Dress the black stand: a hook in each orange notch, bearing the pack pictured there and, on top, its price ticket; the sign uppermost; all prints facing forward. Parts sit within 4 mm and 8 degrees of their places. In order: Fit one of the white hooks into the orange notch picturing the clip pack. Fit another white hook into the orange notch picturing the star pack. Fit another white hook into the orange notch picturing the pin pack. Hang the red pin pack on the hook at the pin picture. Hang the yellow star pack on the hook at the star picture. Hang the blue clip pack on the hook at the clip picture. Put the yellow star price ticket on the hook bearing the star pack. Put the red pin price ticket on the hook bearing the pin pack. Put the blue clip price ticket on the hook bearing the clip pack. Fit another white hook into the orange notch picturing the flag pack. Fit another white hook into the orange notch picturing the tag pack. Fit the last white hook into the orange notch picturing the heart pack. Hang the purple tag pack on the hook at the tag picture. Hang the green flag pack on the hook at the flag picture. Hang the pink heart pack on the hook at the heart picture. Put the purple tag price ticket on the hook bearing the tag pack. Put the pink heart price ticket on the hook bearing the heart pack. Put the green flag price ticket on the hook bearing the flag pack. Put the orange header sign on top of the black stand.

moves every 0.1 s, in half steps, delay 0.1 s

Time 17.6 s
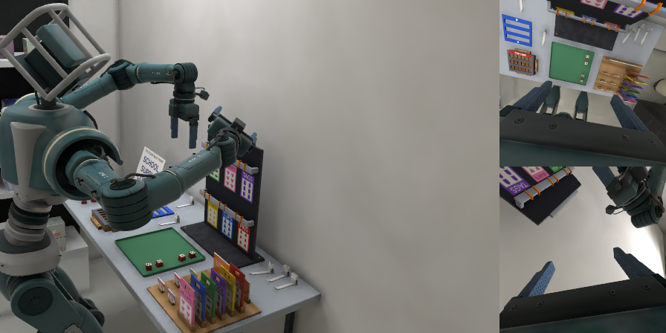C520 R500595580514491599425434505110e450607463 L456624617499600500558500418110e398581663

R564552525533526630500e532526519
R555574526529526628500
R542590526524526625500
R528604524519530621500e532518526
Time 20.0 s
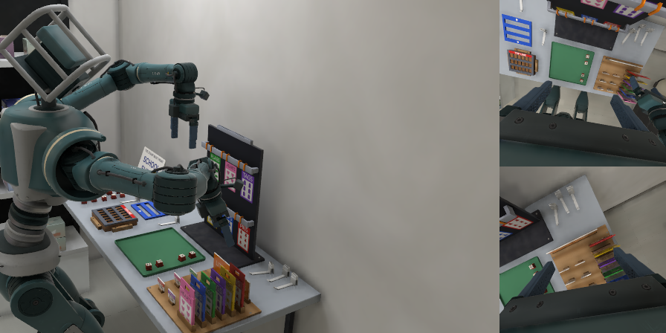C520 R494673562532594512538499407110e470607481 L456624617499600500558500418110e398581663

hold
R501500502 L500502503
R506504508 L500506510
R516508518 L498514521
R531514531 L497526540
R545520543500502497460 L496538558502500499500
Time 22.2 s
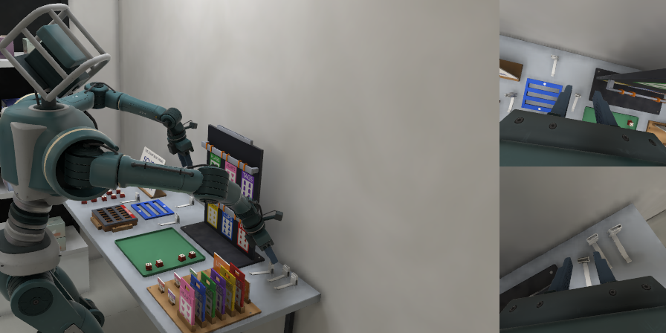C520 R533715604547587515531500405040e485624536 L452673692529594520558500419040e364608695

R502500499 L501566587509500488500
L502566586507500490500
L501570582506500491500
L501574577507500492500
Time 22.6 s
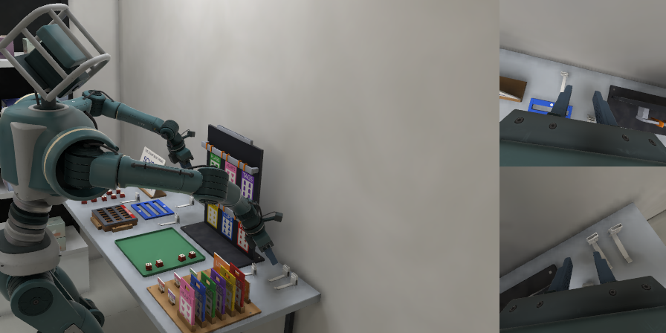C520 R533715604547587515531500405040e485625536 L453687710536590525559499419040e361616697

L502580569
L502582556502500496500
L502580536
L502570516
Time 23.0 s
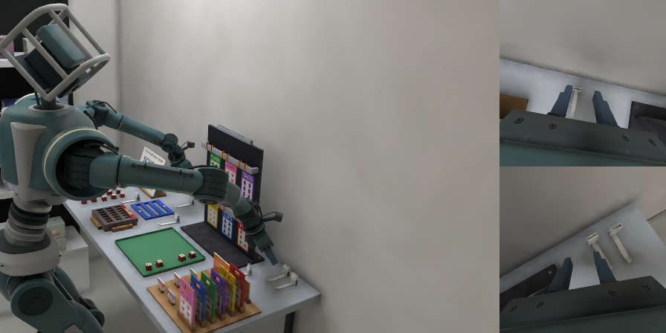C520 R533715604547587515531500405040e485625536 L453703725540587528558499419040e364626695

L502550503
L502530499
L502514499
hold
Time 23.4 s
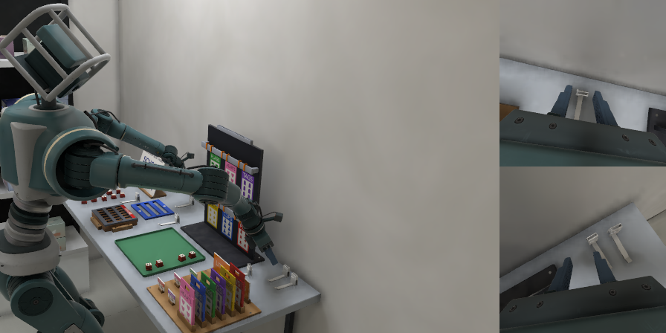C520 R533715604547587515531500405040e485625536 L453715728541587528559499419040e367632692

hold
R497500500
R489500498
R478500494
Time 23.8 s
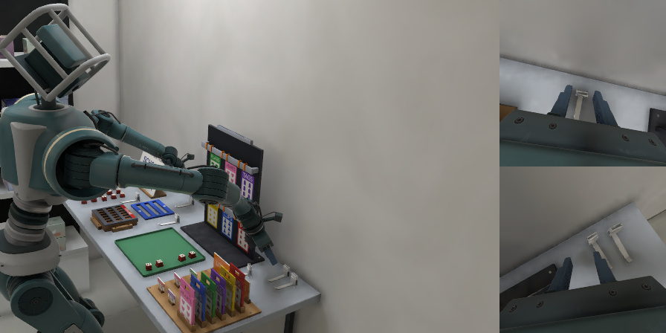C520 R533715604547587515531500405040e485625536 L453715728541587528559499419040e368633692

R460502490502502499500
R446504485
R440504483500504500500
R441504485e501496482
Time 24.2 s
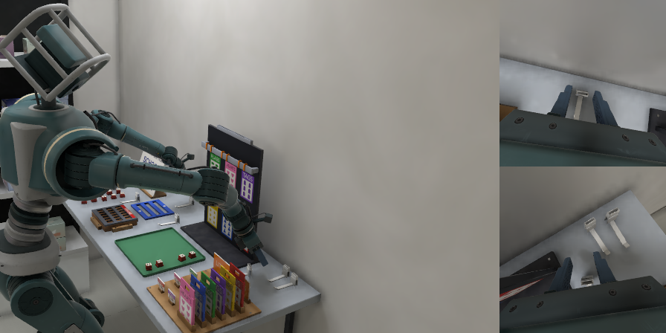C520 R524715601548586516530501405040e485624532 L453715727541587528559499419040e368633692

R453504488501502502500e502494489
R468502491
R485500496
hold
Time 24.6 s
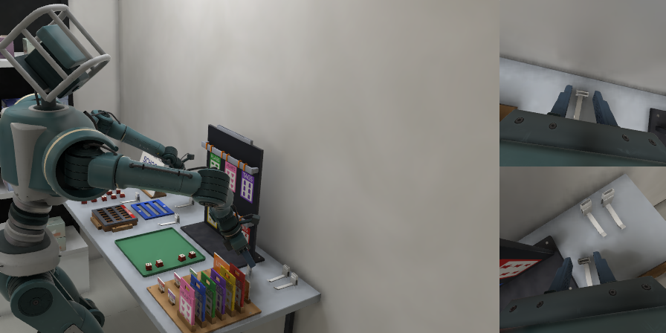C520 R515716599548587515528501404040e486623529 L453715728541587528559499419040e368633692

R500502500
hold
hold
hold
R500510500
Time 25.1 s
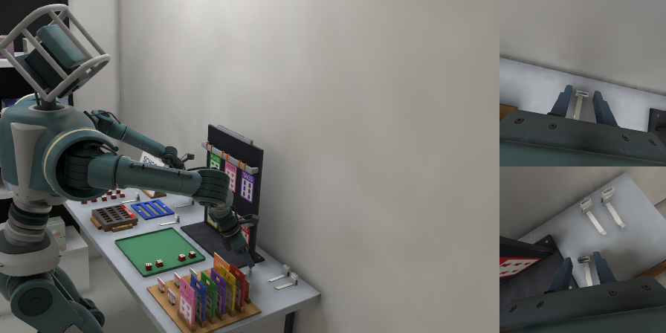C520 R515716599547587515528501404040e486623529 L453715728541587528559499419040e368633692

R502520499
R503522500
R501516502
hold
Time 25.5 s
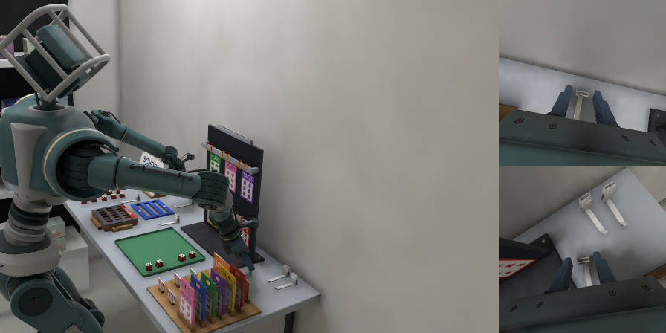C520 R515719599547587515528501404040e485625530 L453715728541587528559499419040e368633692

R500502500
hold
R500500500500500500477
hold
hold
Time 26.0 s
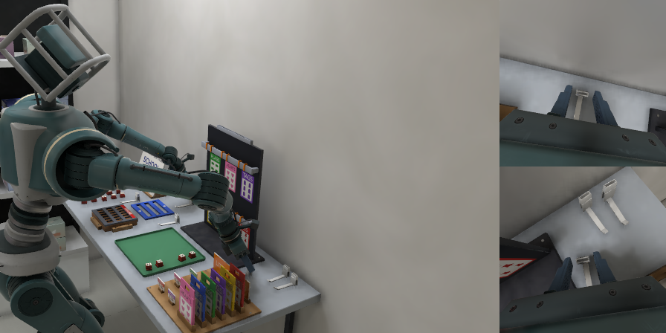C520 R515720599547587515528501404038e485626530 L453715728541587528559499419040e368633692

hold
hold
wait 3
R500490500
R500476500
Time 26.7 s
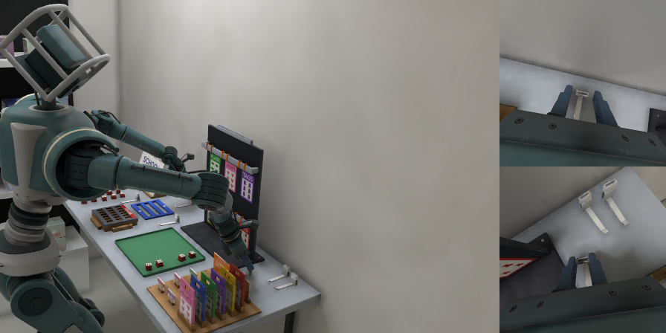C520 R515720599547587515528501404023e485626530 L453715728541587528559499419040e368633692

R496454505
R488438511500496500500e504462492
R477422522500492500500e504454495
R466414531500490500500e503450500
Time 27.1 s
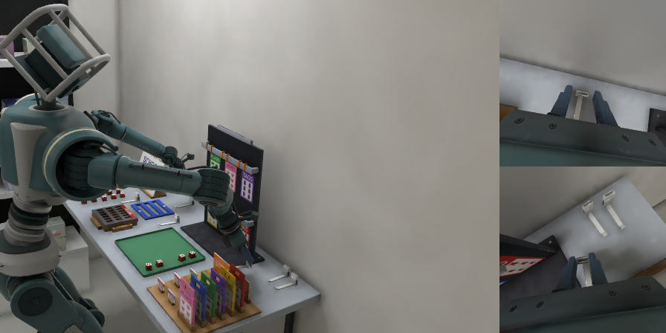C520 R514711600547587516530502404023e486621528 L453715728541587528559499419040e368633692

R456412541500488500500
R449416549500484500500
R444422552500482500500
R444424555500482500500e496458528
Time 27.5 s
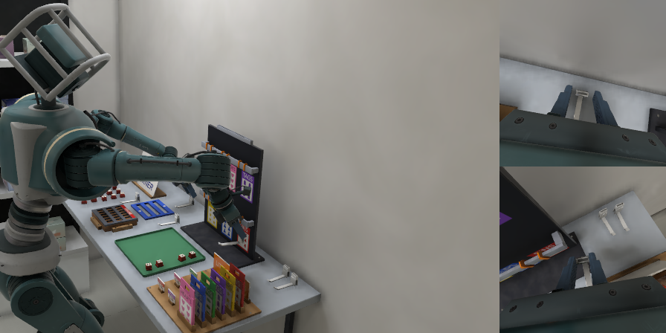C520 R505693608546586520538501408023e486611529 L453715728541587528559499419040e368633692

R445428559500482500500e494458535
R445430564500482500500e492462539
R447440573501482502500e489470548
R453448581501484502500e486478561
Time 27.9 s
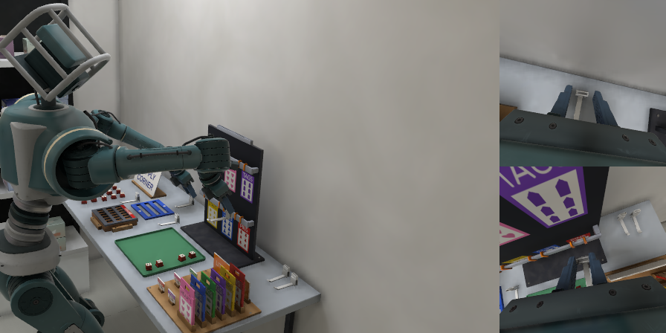C520 R494678621543586526550501414023e485603536 L453715727541587528559499419040e368633692

R465470589500488500500e481488574
R478492590502490499500
R493518578502494499500
R507534555
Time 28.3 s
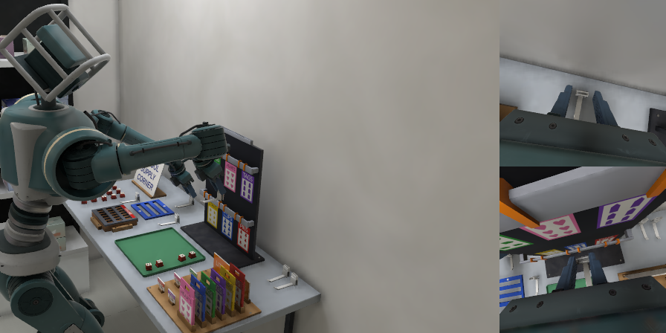C520 R486671639540586530558502419023e481601551 L453715728541587528559499419040e368633692

R511534532
R511526514
R505514504
hold
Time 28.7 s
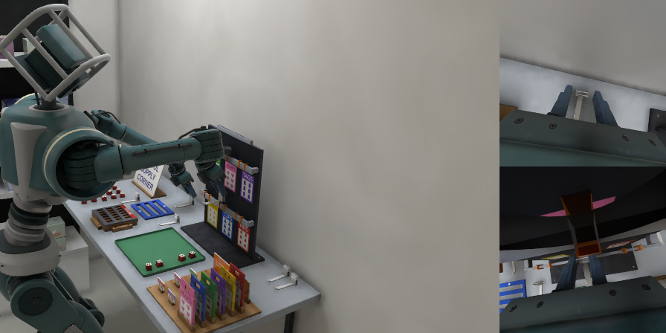C520 R487676647540586531559502419023e479606559 L453715728541587528559499419040e368633692

hold
R502500499
hold
R503502500
R503504500497502500500
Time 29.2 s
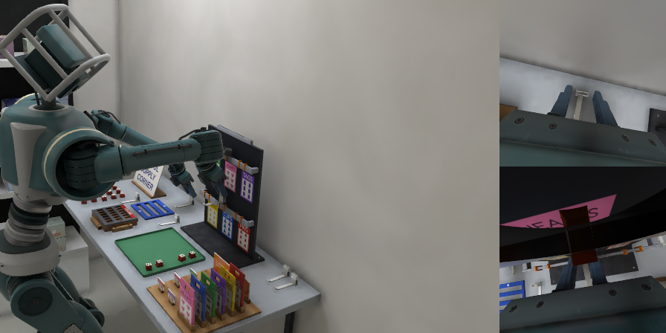C520 R488678647540586531559502419023e479606559 L453715728541587528559499419040e368633692

R502508499
R500510500
R500510500
R500510500
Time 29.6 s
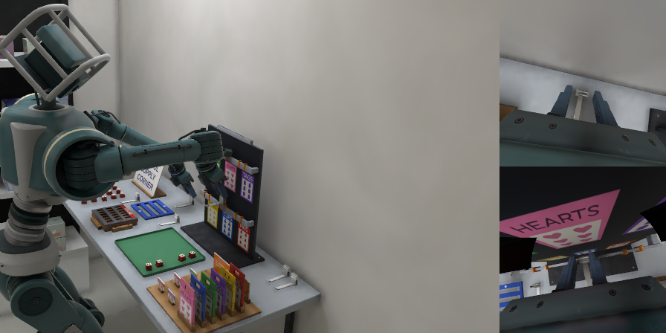C520 R488679647540587530558501419023e479607559 L453715728541587528559499419040e368633692

R500512500
R500512500
R500510500
R500510500
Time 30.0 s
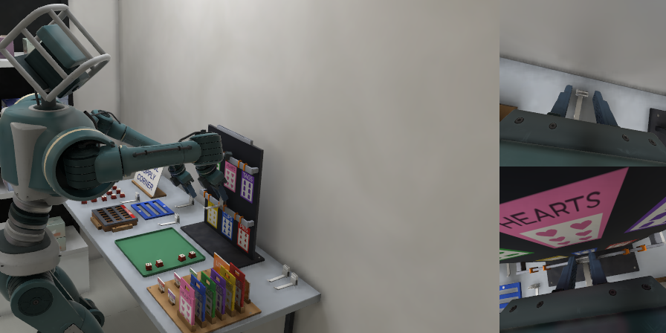C520 R488681647540586530558501419023e479608560 L453715728541587528559499419040e368633692

R500512500
R500512500
R498510501
R498508501
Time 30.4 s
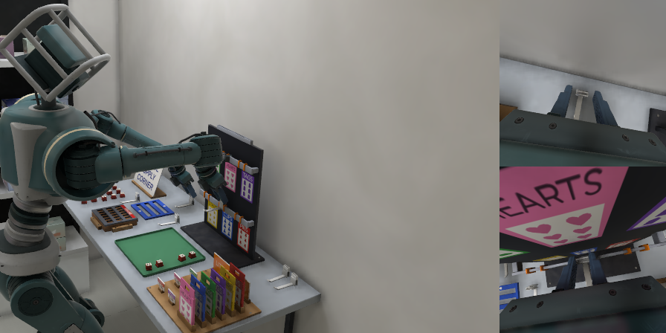C520 R488683647540587530558501419023e479610560 L453715728541587528559499419040e368633692

R500506500
hold
hold
hold
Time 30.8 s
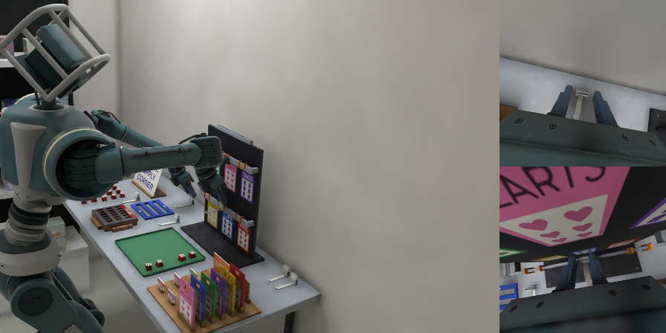C520 R488685647540586530558501419023e479611560 L453715728541587528559499419040e368633692

R500500500500500500516
hold
hold
hold
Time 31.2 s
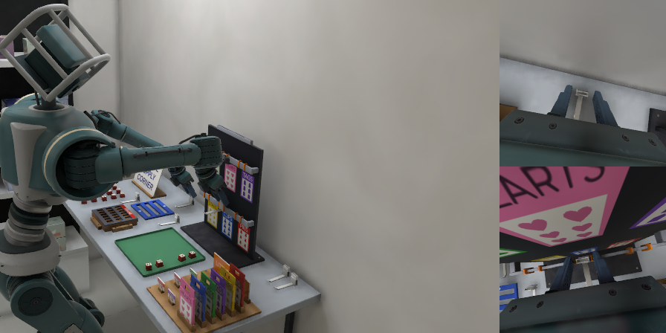C520 R488685647540586530558501419037e479611560 L453715728541587528559499419040e368633692

hold
hold
L502514499
L502526499501498502500
L500528497
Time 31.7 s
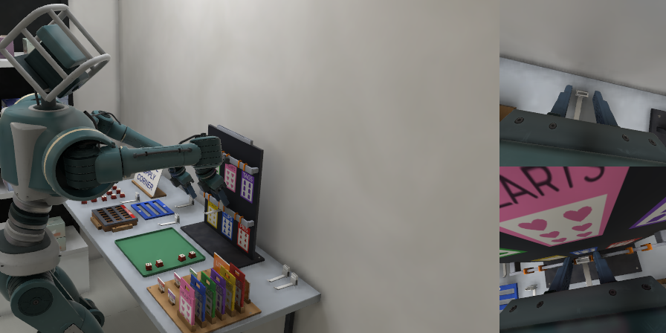C520 R488685647540586530558501419039e479611560 L454717727541587528559499419040e368633692

L500520497500500500500
L500512500
hold
hold
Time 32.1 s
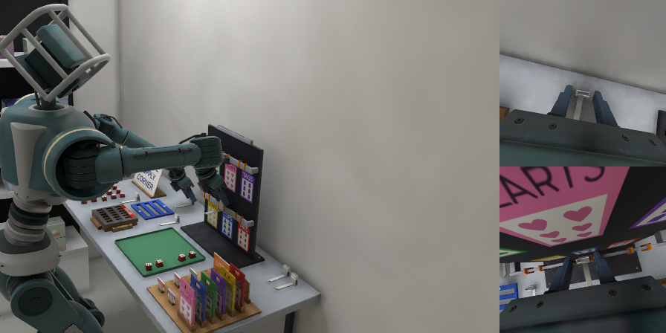C520 R488685647540587530558501419039e479611560 L454721727540587529559499419040e370636691

L500500500500500500478
hold
hold
hold
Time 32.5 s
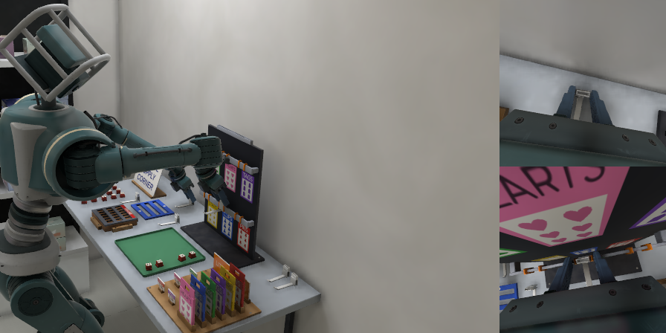C520 R488685647540586530558501419039e479611560 L454721727540587529559499419024e370636690

hold
hold
L500500500500500500493
L500500500500500500504
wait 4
R495490496 L500490500
R490480490 L499476498
R488464477 L500456493
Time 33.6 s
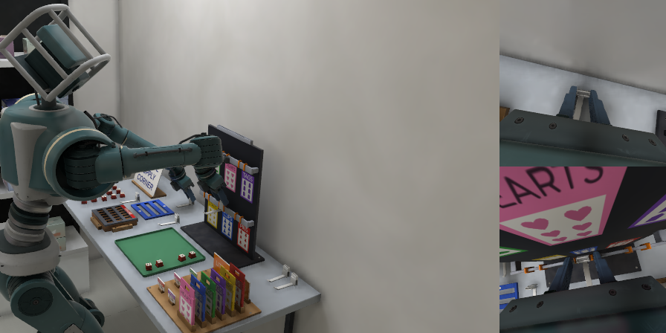C520 R487684646540587530558501419039e479610560 L454719727540587529559499419024e370636691

R493454460 L502438483
R510454437501502502500 L504424462
R533464417e522470416 L503418445e475446516
R552482410e520480407 L505418434e480448513
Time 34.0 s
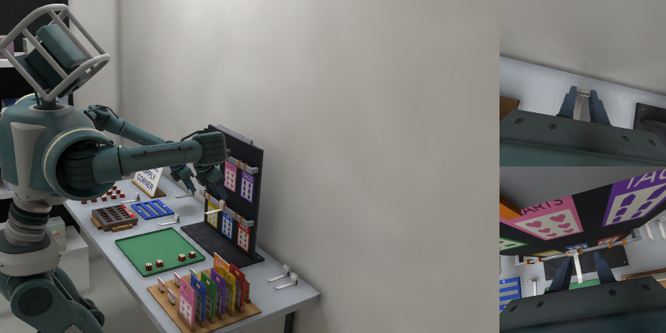C520 R488675636540586530558502418039e482605551 L454706721540587529559499419024e365628694

R565498413498502501500e515494411 L506422428e484456509
R575514421e511508419 L507428422e489462508
R580522427500504500500e506514428 L507430420499500498500e496466501
R585532433e503518438 L509432418
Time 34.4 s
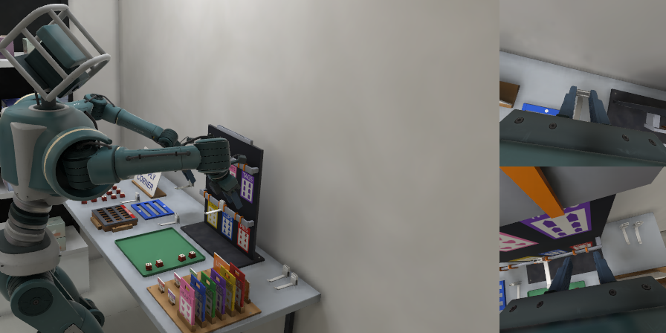C520 R502675618540587530557502418039e485603532 L454690706540587529559499419024e362619696

R586536438500502500500e501522449 L512436416
R587540442498502501500e500522460 L516440412
R589542445500504500500e499520468 L521442412
R589546448 L528450411
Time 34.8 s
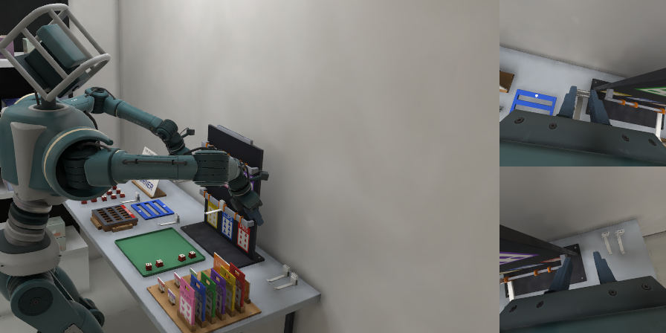C520 R520683606540587528555502417039e485607521 L457676688540587529559499419024e364612696

R587548452499502498500 L539462413
R586554455499502498500 L551484419
R585558456500502500500 L558504431499500498500
R578568461500502500500 L555528456
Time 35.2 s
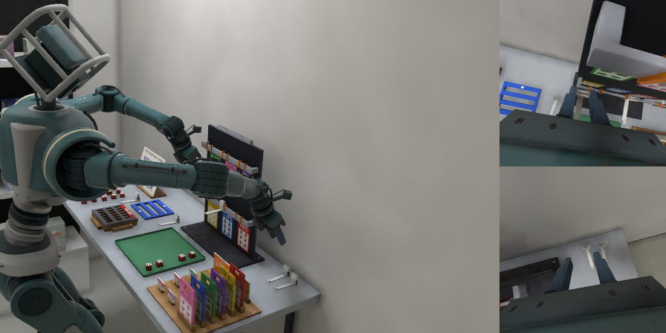C520 R539694595541587528554501416039e485614518 L465670670540587529559499419024e376609691

R569574468e500546530 L544540479
R546576481e498546534 L529538495
R523570490 L515526504
R508554497 L506512505
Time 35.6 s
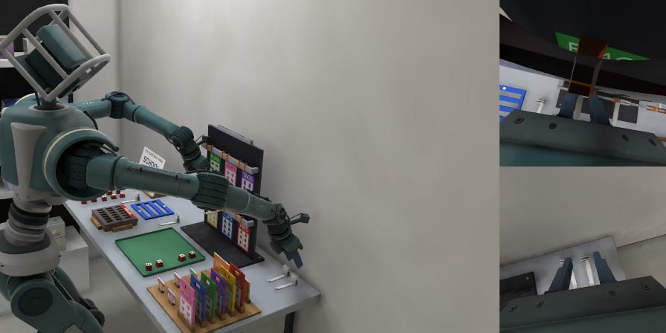C520 R551710589541587527553502415039e485623523 L474677666541587528559499419024e386613685

R503534500 L501504502
R501516502
hold
hold
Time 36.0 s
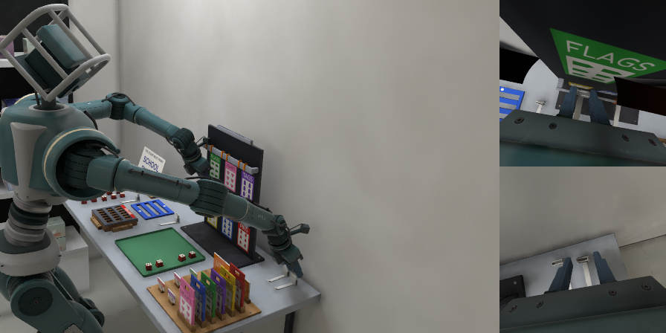C520 R551716589541587527553502415039e485629526 L474678666541587528559499419024e387614685

hold
L500500500501502502500
L499502498501504502500
L498506497
L499508498501502502500
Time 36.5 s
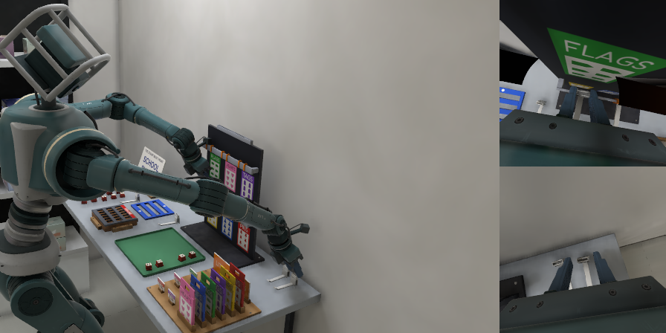C520 R551716589541587527553502415039e485629526 L474678666541587528558499418024e387613685

L500510500
L500512500
L500512500
L500510500
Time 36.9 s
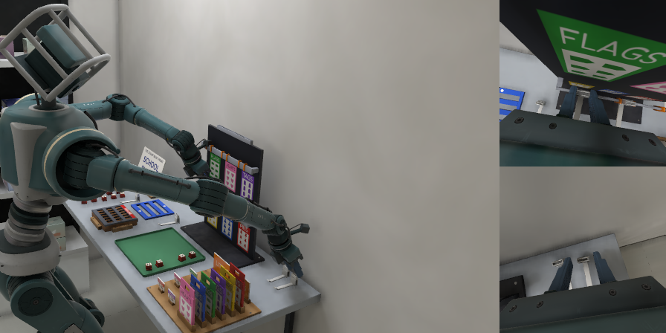C520 R551716589541587527553502415039e485629526 L474681666540587528557500418024e387614684

L500510500
L500512500
L500512500
L500510500
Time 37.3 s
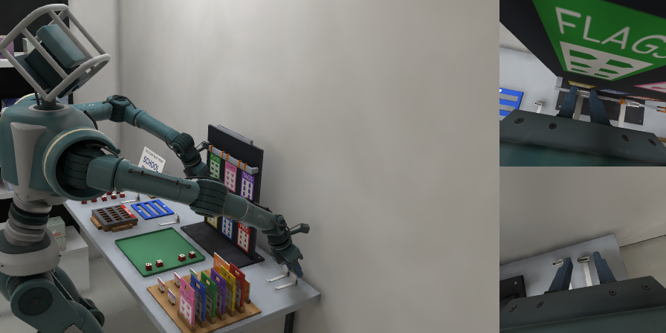C520 R551716589541587527553502415039e485629526 L474683666540587528557500418024e388616684

L500510500
L500510500
L500508500
hold
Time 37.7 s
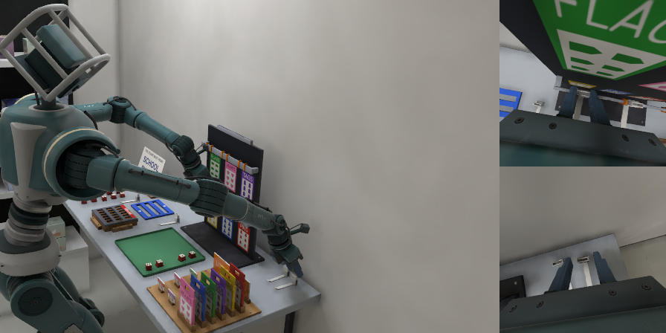C520 R551716589541587527553502415039e485629526 L474685666540587528557500418024e388617684

hold
L500502500500500500516
hold
hold
hold
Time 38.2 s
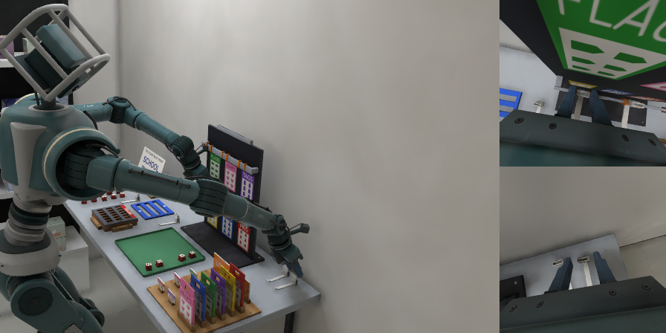C520 R551716589541587527553502415039e485629526 L474685666540587528557500418027e388617684

L502500499
hold
hold
hold
R498510501
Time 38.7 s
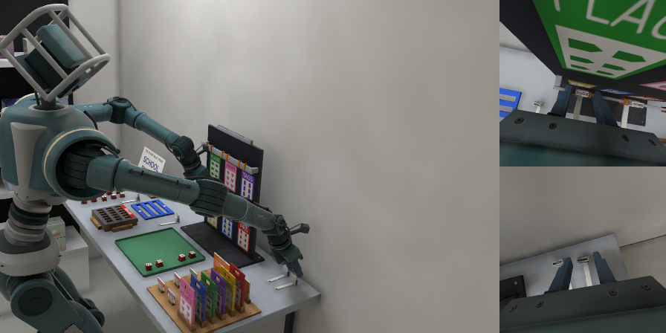C520 R551716589541587527553502415039e485629526 L474685666540587528557500418040e388617684

R497520502
R498522501
R500518500
hold
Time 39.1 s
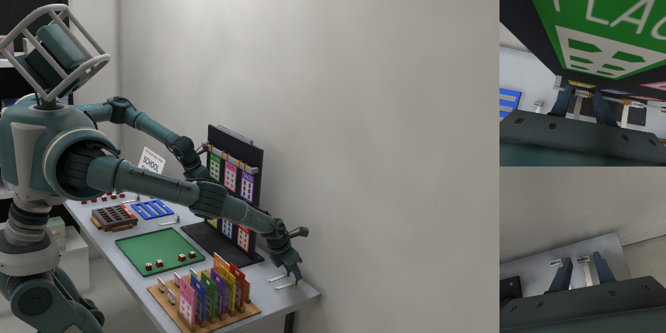C520 R551720589541587527553502415039e484631528 L474685666540587528557500418040e388617684

R498504501499498498500
hold
R500500500500500500477
hold
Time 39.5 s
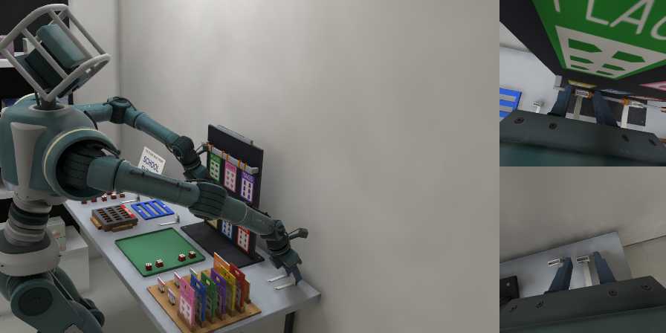C520 R551720590541587527554501416039e484632528 L474685666540587528557500418040e388617684

hold
hold
hold
hold
hold
R500500500500500500504
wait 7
R500488500 L496492498
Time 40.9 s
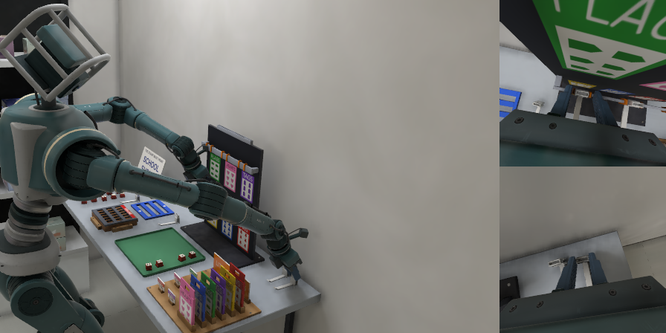C520 R551720590541587527553501416023e484632528 L474685666540587528557500418040e388617684

R497474500 L490482493
R488450504 L476466491
R476432508e507446470 L462452493
R458416514500498500500e505436461 L444444505500504497500
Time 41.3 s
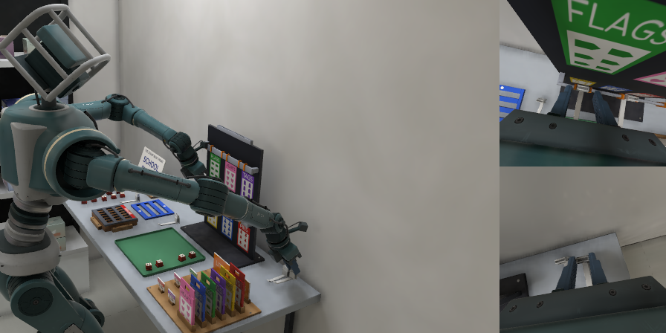C520 R550713590542587527554501416023e485628525 L470680665540587528557500418040e386615685

R440412517e503436460 L428442517500508497500
R430414523e499444463 L418446527500510497500
R425416527500498500500e497452472 L417450533502512496500
R422422529e496460478 L416458538503512498500
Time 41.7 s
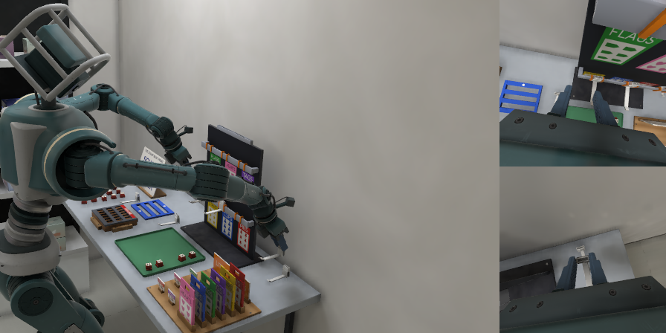C520 R537694594542587528554501416023e485615518 L455668668544586526552499415040e371608693

R420424533501496502500e496460488 L416458541503514498500
R419426539 L415460544500514497500
R419432541500498500500 L413464548500514497500
R420436553 L415464549502512496500
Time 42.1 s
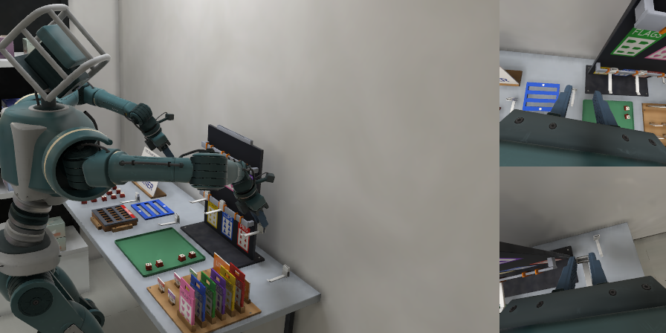C520 R520678601541586529556501417023e484607514 L437660677549584522543499410040e347606698

R420448560500498500500e501468544 L415466549503512498500
R430470573500496500500e502478566 L419468551502510499500
R445494579e502492579 L423468553500508500500
R469522571e501508577 L432468549500504500500
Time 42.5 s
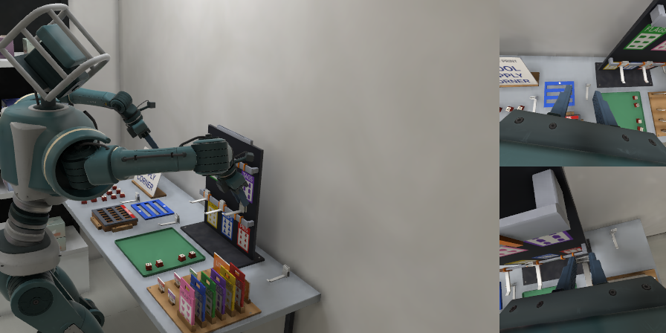C520 R505669615541586530558501418023e485601523 L420652688553583519536499407040e321608696

R489538556 L446472541500502500500
R504538535 L465478529
R509528516 L480486520
R506514505 L490494510
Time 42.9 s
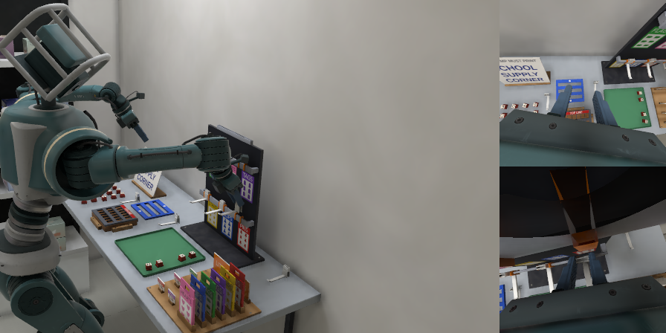C520 R502675625541586530557501418023e485604536 L410647695554582518534499406040e306611690

L497498502
R500500500
hold
R502502499
R502504499499502498500
